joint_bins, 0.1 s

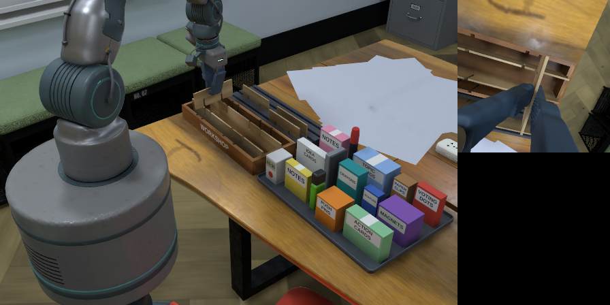R joints -5 31 120 -2 26 28, 501 40 860, 5 -1 -100, 36 93 1, 3. Torso joints 162. Base. Camera -513 -756 1556, 66 48 -58, 57 -82 -3

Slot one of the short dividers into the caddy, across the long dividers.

128 128 129 128 127 127 0 128 128 128 128
